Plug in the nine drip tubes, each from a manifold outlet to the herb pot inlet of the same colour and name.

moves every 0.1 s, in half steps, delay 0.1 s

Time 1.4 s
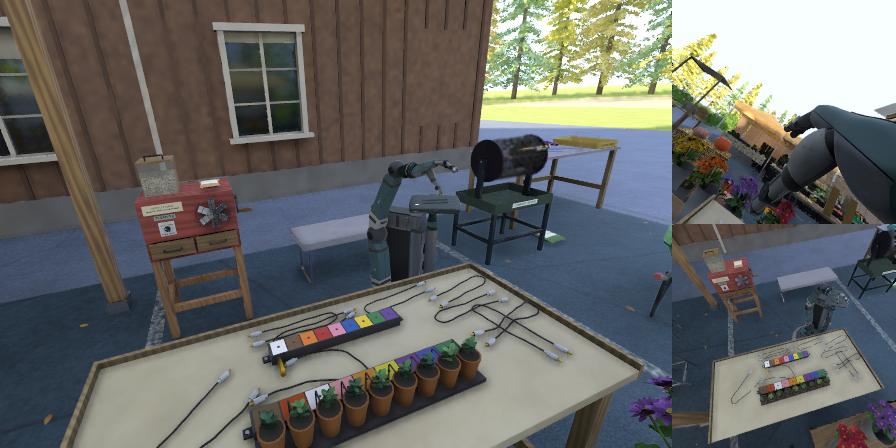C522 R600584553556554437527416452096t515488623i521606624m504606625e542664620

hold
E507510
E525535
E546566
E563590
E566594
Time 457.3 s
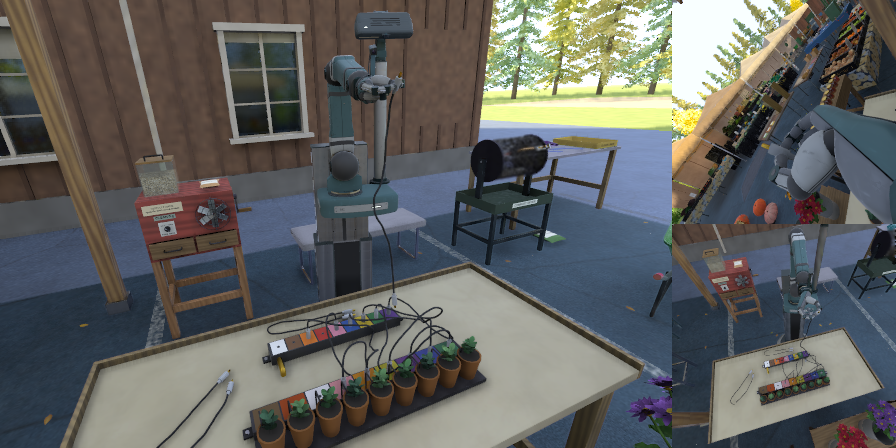C522 R530502440570503429430520432002t518535606i519557608m506546562e501485584

R329500487500538500500
R331500498500538500500
R335500511498538500500
R339500522498536500500
R343500520500536500500
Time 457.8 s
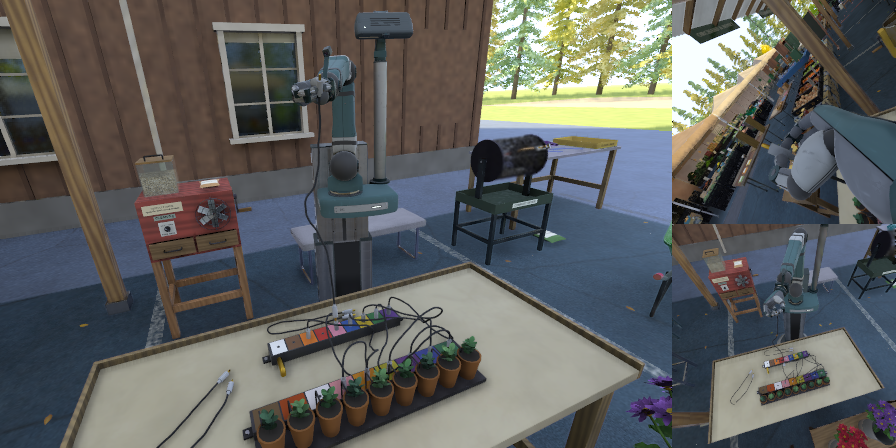C522 R488502438544502410412520458002t518535606i519557608m506546562e507485584

R347500511500534500500
R346502495500532500500
R345506482500530500500
R345510478500528500500
R345516478500526500500
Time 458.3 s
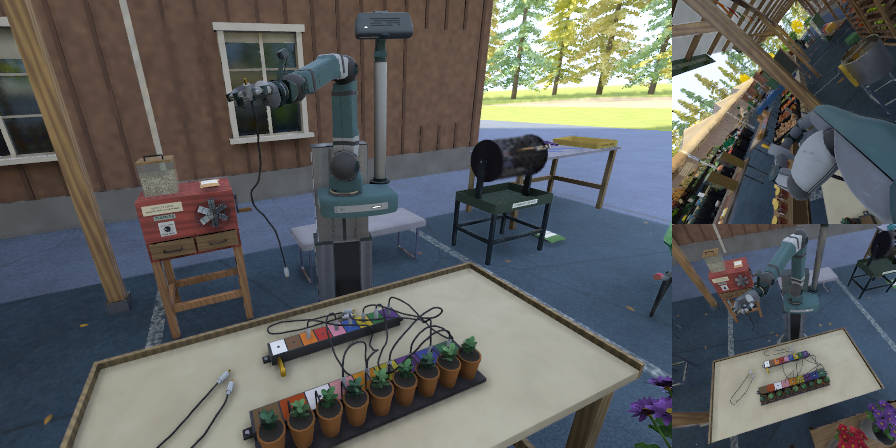C522 R449502437518503402404520482002t518535606i519557608m506546562e507484574

R350522477500524500500
R354528476500522500500
R358532476500520500500
R362536477500518500500
R372538479498516500500
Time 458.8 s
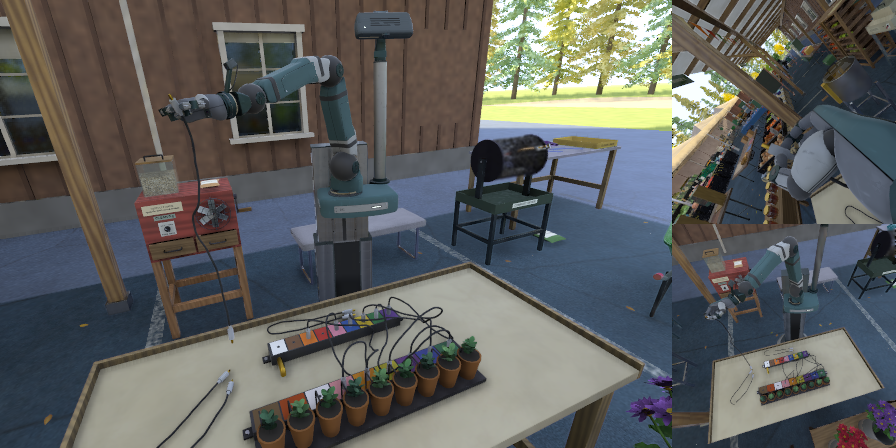C522 R412509430500503400402520500002t518535606i519557608m506546562e494486554

R381538481498514502500
R394540481500512502500
R406540482500510500500
R418538484500508500500
R427536486500508500500
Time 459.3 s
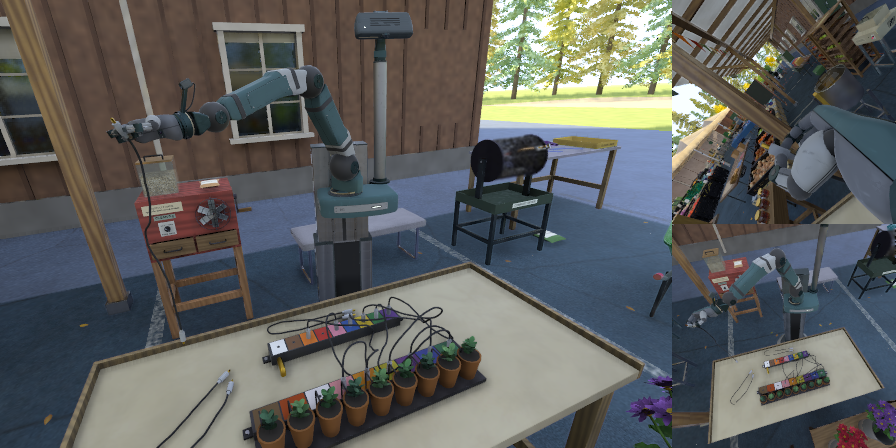C522 R384519424490503401402520510002t518535606i519557608m506546562e477494538

R437536488
R449538490500504500500t503518489i503483488
R465546491t503515492i503486491
R485556495504500503500t503511495i502489494m500500499
R515570499510496510500t502510495i502490494
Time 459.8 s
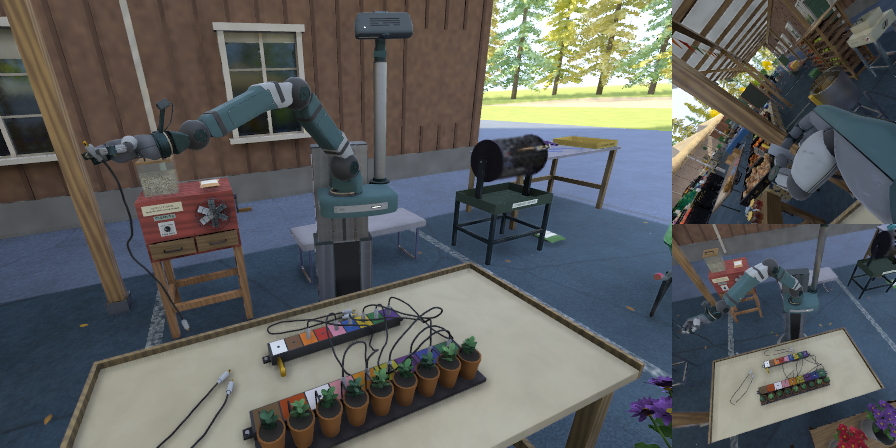C522 R371529421487503401403519514002t518534606i518557608m506546562e467502530

R546578505519492518500m500499500
R580584509532488527500m500500501
R603588514542482537500t501513493i501488492
R613590516550478546500t502515492i502486491
R611590515555474551500t502517490i502484489
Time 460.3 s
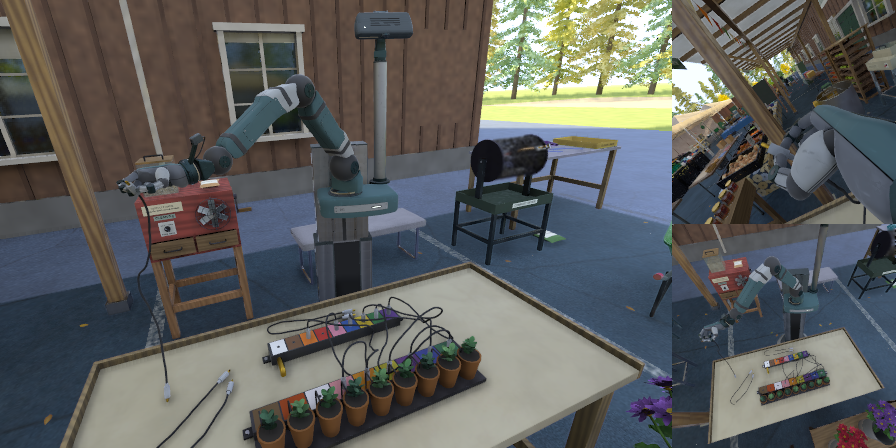C522 R389552423494526404400494505002t519534606i520557608m506545562e470500531

R610590513558472556500t502519489i503482488
R607590515560470559500t502521487i504481486
R601584516559468562500t503522487i505480486
R593578516557466562500
R580568518555466562500
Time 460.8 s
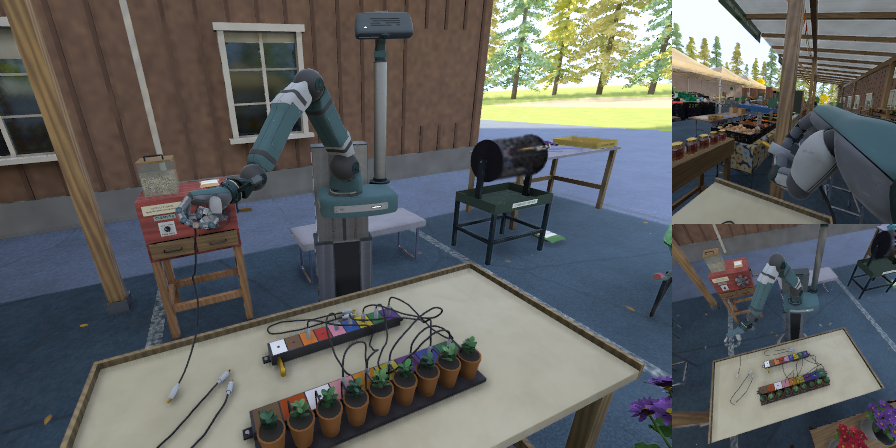C522 R414576429490568427420451466001t519535606i518557608m506545563e478496532

R569560522555466564500
R560550526553466565500
R553546531553464565500
R549542530551464565500t502519489i505481487
R547542530551462565500t501517490i504483488
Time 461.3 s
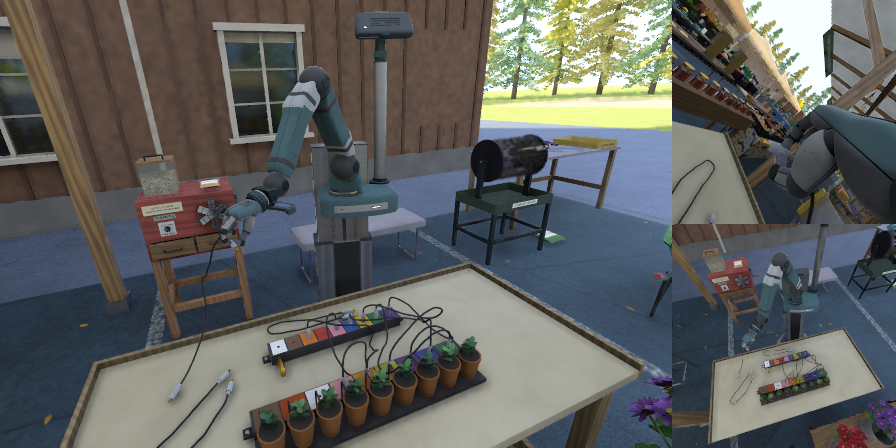C522 R429591438462582457470445422001t519535606i518557608m506545563e482495532

R547542530549460564500t501513493i503486491m500500499
R545542529547458564500t500510494i502489493
R544546527543460563500t500509495i502490494
R538550526536462556500
R531562520528470544500
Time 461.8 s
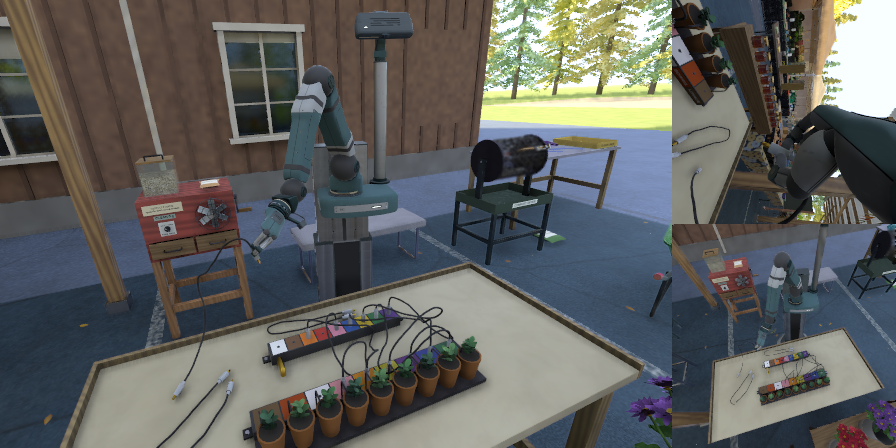C522 R439602446431565469525481405002t519534606i518557608m506545562e486494531

R522574514520478532500
R511590506513486519500
R504600503
R502604500
R500604500500500500500
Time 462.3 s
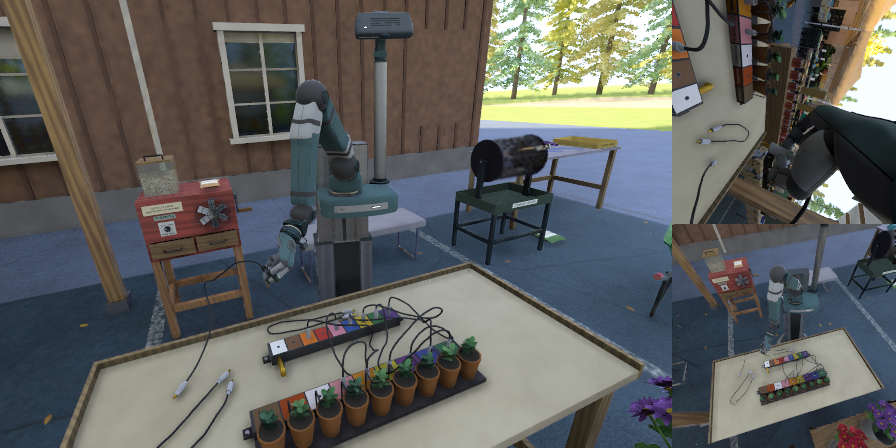C522 R443624448423554466540500408002t519534606i518557608m506545562e481505517

R502606500
R502600500
R502564500
Rt501512494i503488492m500500501
R502500502t500511495i502489493
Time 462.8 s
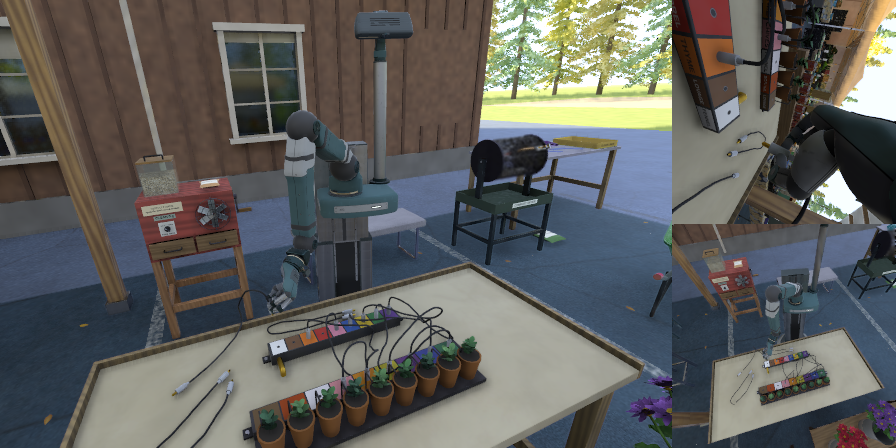C522 R443646448423554466540500408002t519534606i518557608m506545562e474526501

Rt500510495i502490494
hold
R501526496
R501564496
R505584487500498500500
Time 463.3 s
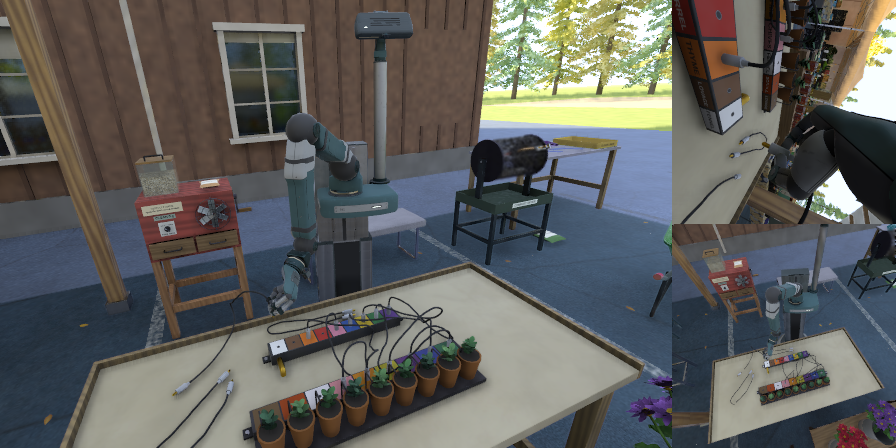C522 R443649448423555466540500409002t519534606i518557608m506545562e474527500

R509578477500496500500t500511495i502489493
R514558470500494500500
R517536465500494500500t501513493i503487491
R515518466500494500500t501516492i503485490
R511508476t501512494i503489493
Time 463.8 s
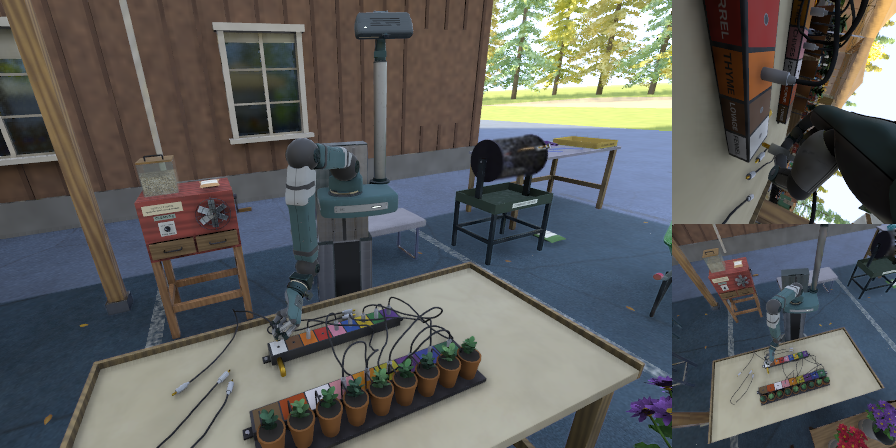C522 R446665441425554463544500410002t518534606i518557608m506545562e473544493

R509502487t501510495i502490494
R505500493500498500500
hold
hold
hold
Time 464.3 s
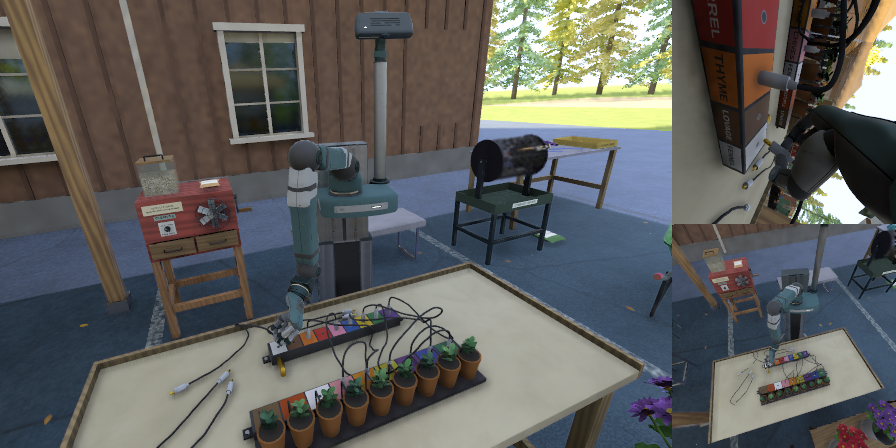C522 R447665438425554462545500411002t518534606i519557608m506545563e474546492

R500500502500500502500
R494504499494498509500
R489508496490496518500
R491506496493496515500
R496504499
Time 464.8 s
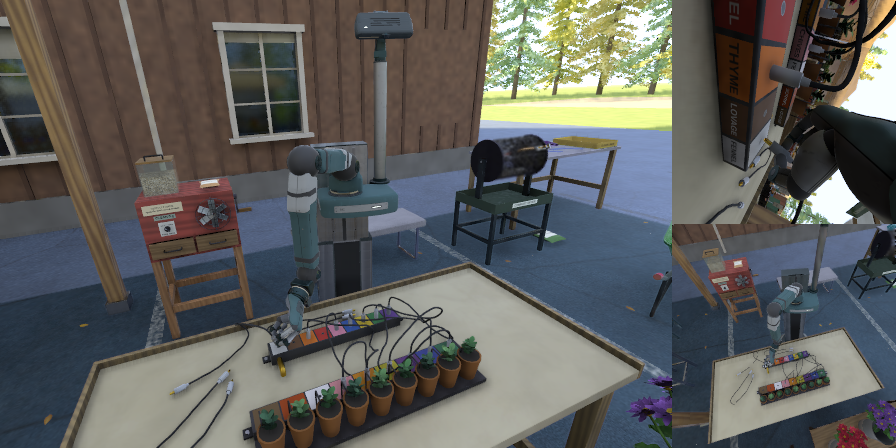C522 R445666438422547458547500412002t519534606i519557608m506545563e474549491

R500506500
R500508500
R505506505
R512506511500498500500t502512494i503488493
R516508513t502514493i503486491
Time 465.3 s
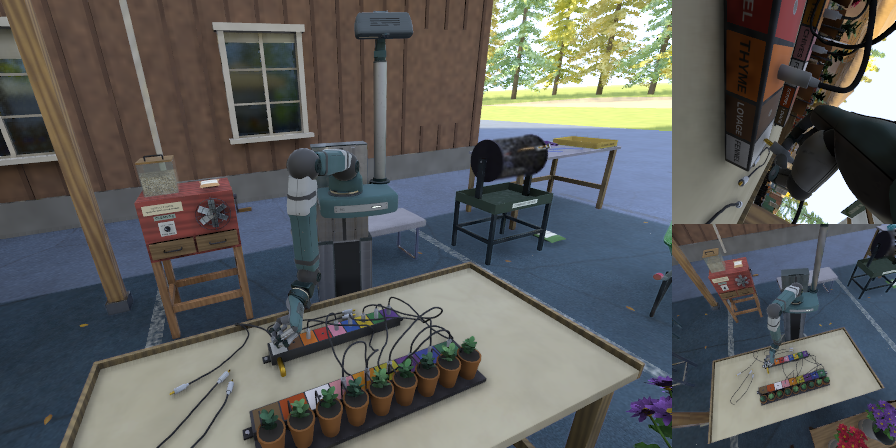C522 R446667438422545458547500412002t518534606i518557608m506545563e474551490

R515508515t503517491i504484489
R508510510t503518490i504482488
R504508503t503520488i504481486
R500510500t504521487i505480485
hold
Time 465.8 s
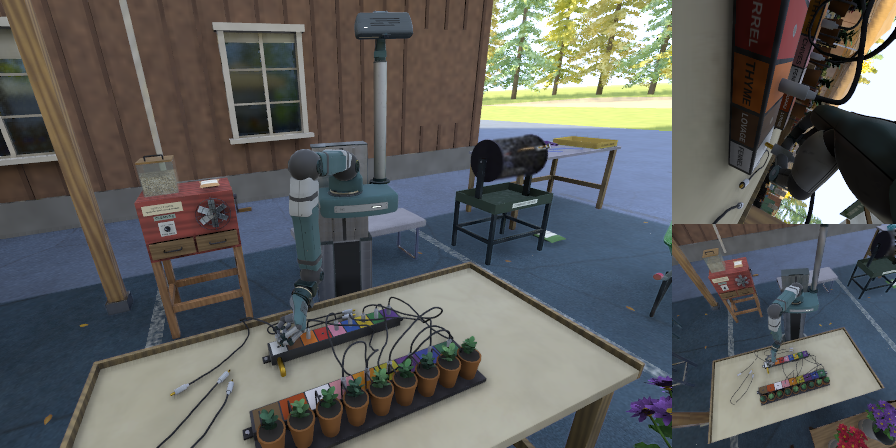C522 R448668440422545457548499413002t517535606i519557608m506545563e474552490

hold
hold
R502502502
R500494500
R489488494
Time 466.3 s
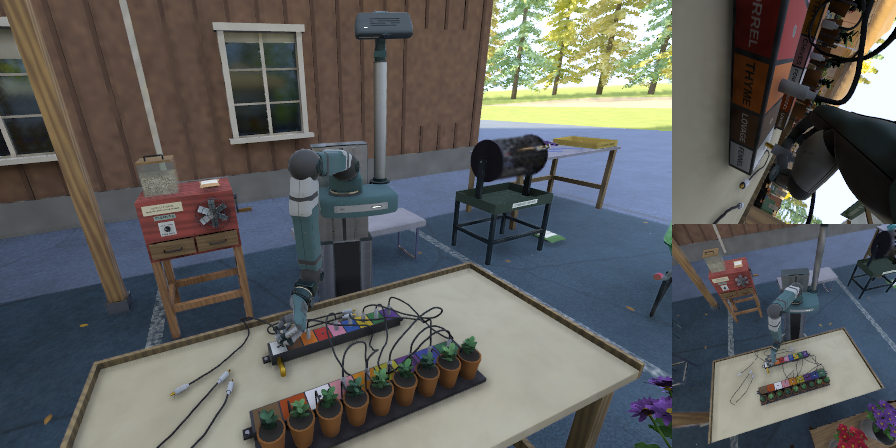C522 R448667440422546457548500413001t518535606i518557608m506545563e474552490

R480484488t502519489i504481487
R485488491500502500500t502516492i504484490m500500499
R494494497t501512494i503488492m500500498
Rt501509496i502490494m500500499
hold
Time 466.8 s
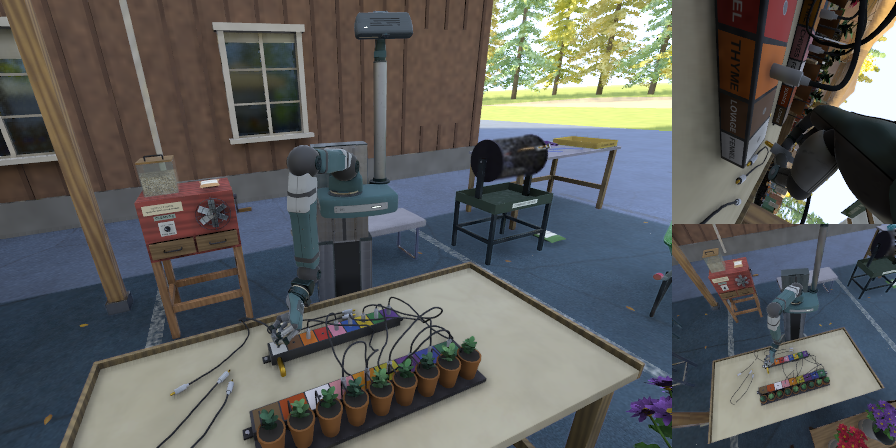C522 R446665438422546458547500412002t519535606i518557608m506546561e474549491

Rm500500501
R498502500500502498500
R498508502506504489500
R498512502510508482500
R498508500
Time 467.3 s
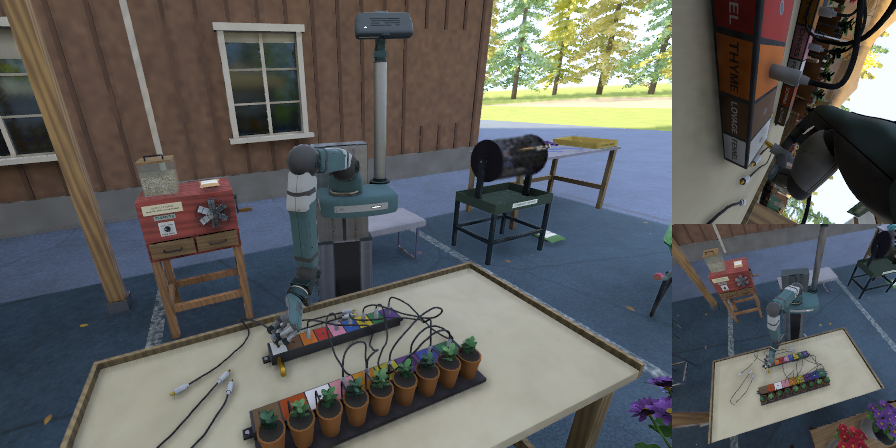C522 R445666439423551461546500411002t519534606i518557608m506546562e473549491

R500506500
R500508500
R502510502
R507506505500500498500
R513504509500498498500t501510495
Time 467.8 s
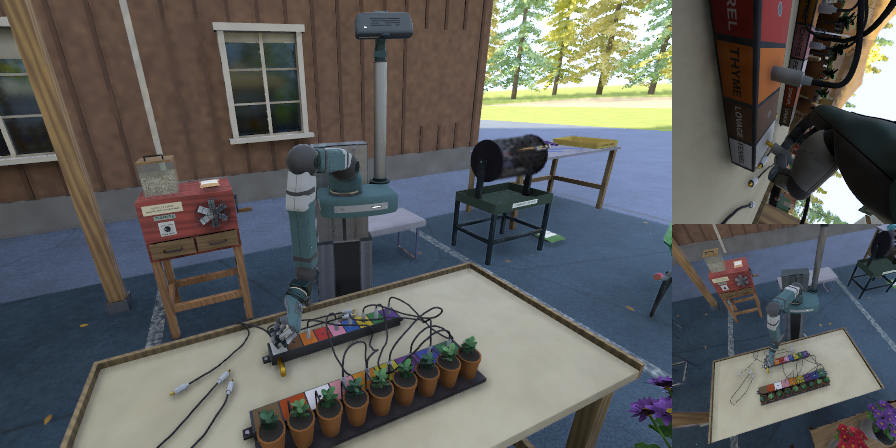C522 R445668439425554463544500410002t519534606i518557608m506546562e473548491

R517504509t501512494i503488492
R515504509
R509506506502498500500t502514493i503486490
R504506503t502516492i504484489
Rt502518490i504482487
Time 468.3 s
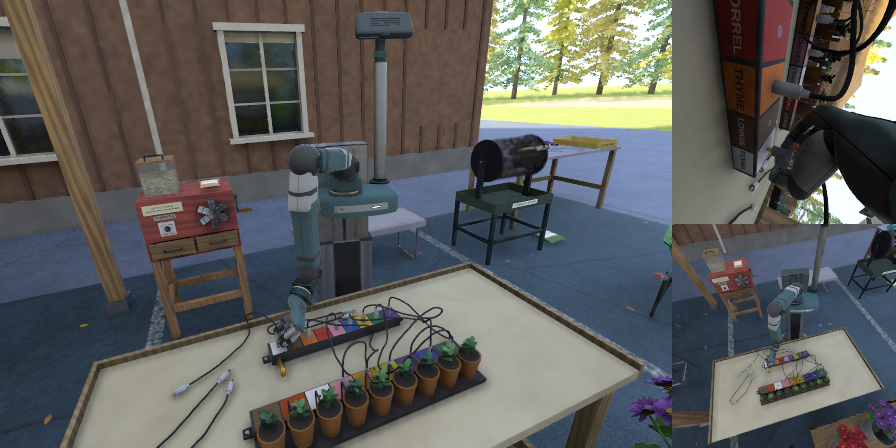C522 R448669440425555462545500411002t518534606i518557608m506546562e474549491

Rt503520488i505480485
R500504502t503521487i505479484
hold
R499506504
R497512504
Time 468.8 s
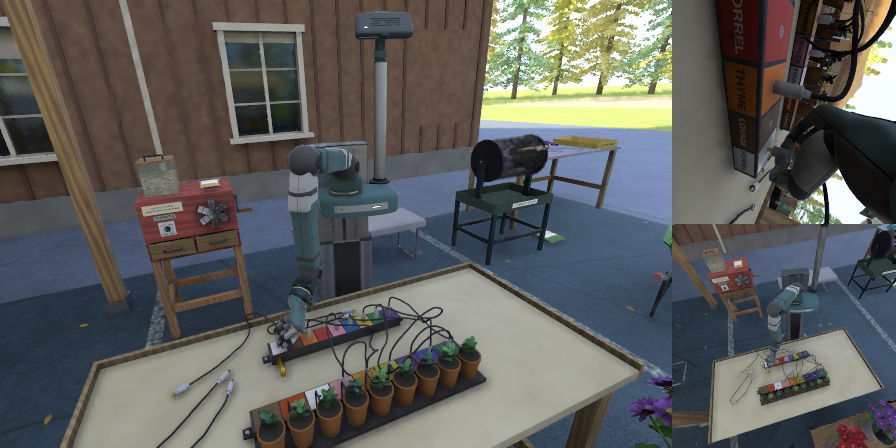C522 R448669440425555462545500411002t518534606i518557608m506546562e474549491

R495518503
R497520506500500500500
R499524506
R500524508
R500526510
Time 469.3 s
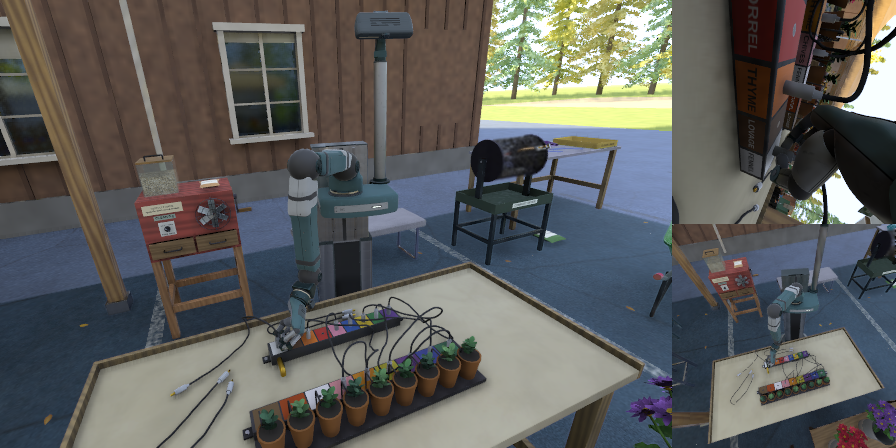C522 R448671440425554461545499411002t516535606i518558609m506546562e474552490

R500528508
R500520508
R501506506
R499496504
hold
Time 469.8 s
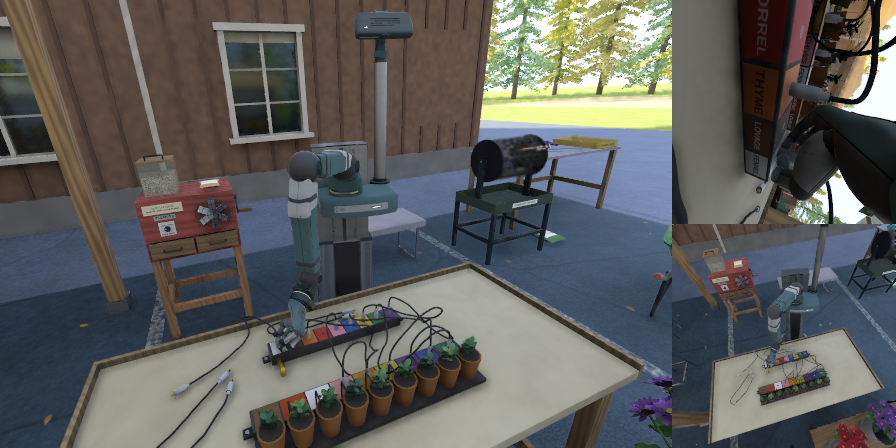C522 R448673440425554462545499411002t516536606i518558609m506546562e474553490

hold
Rt503519488i504480486
R501496504t501509496i502490495
R510482510t500499500i499500500
R523462517500496500500t500497500i500502500
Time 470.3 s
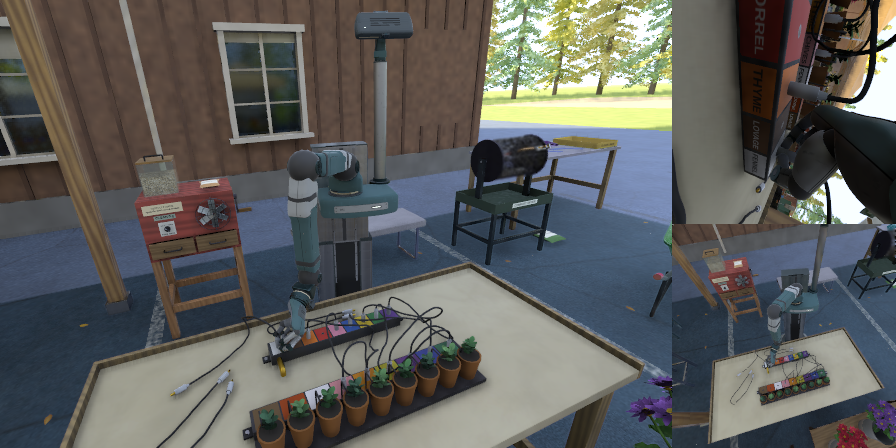C522 R448672440425555462545500411002t517536606i518559610m506546562e474552490

R537434521500494500500t499495500i499504499
R542412524500494500500t499487500i499513498m500499504
R526396513502496500500t499486500i498516498m500498507
R498392500502500498500m500499508
R459408480503508496500t500493501m500499507
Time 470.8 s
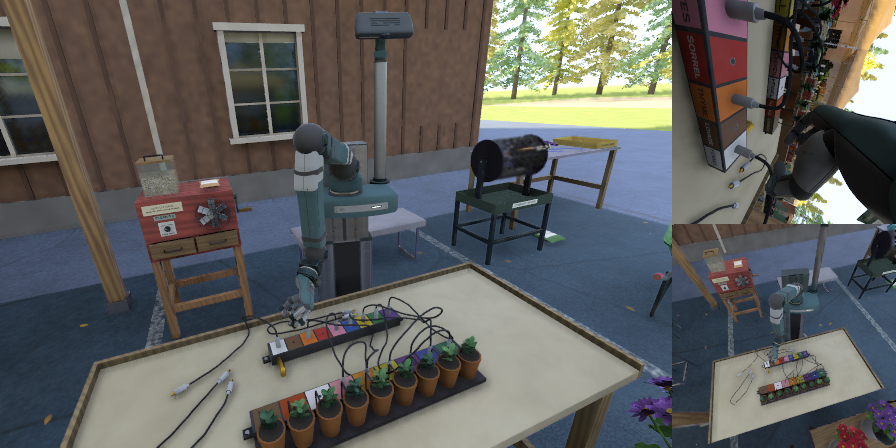C522 R455652445427555459549500413021t516522606i517573608m506544567e479534494

R425432465503514494500m500500505
R398462450505518493500m500500504
R383484443505520493500
R375496441505520493500
R375498441505518493500
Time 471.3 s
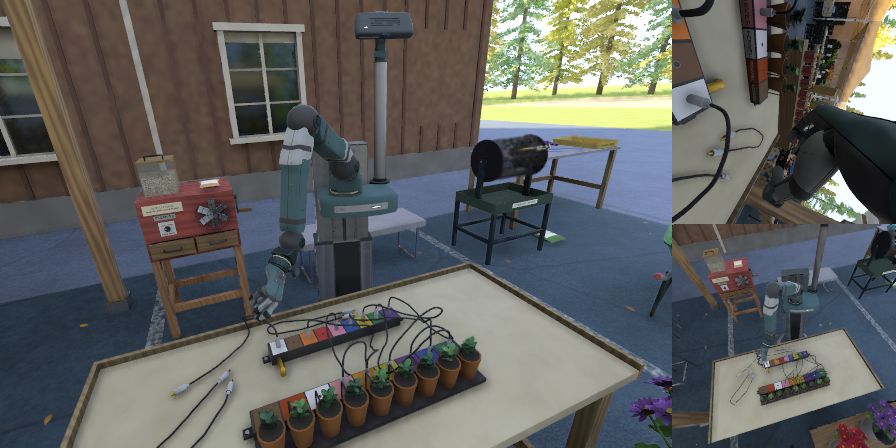C522 R432640434425560472536501407027t516518607i516576607m506544574e474522504

R375500439506518491500
R379504440504516491500
R390524446503514493500
R403548453503512494500
R422582462503508496500
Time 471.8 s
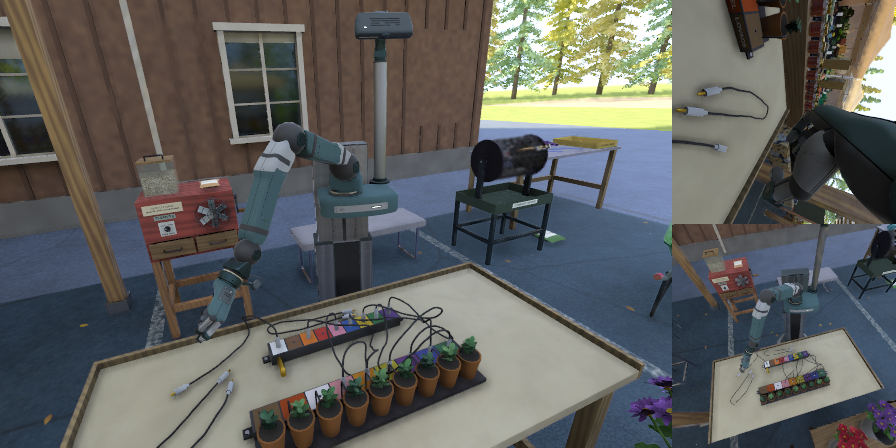C522 R402643420427567486522504403027t516518607i516576607m506544574e463534502

R437606469503506496500
R448618474501506496500
R456612475500506498500
R469588482
R480562488500502500500
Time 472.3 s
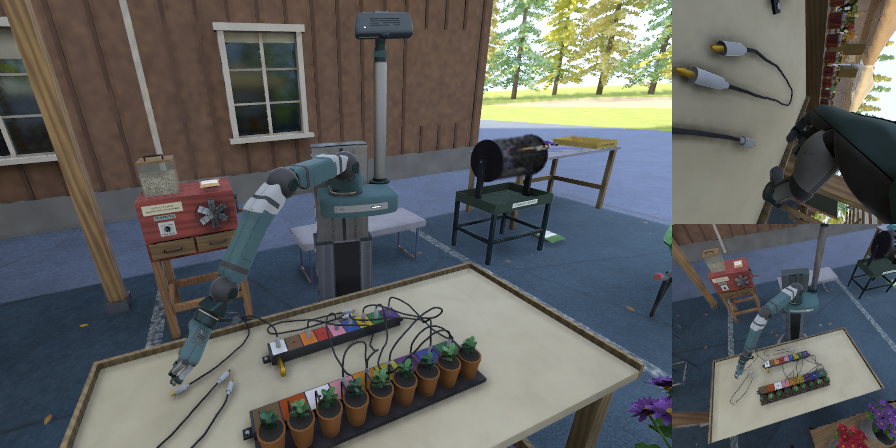C522 R386669412429570492517505402027t516518607i516576607m506544574e455566498

R491532494
R500512498
hold
R502500498
hold
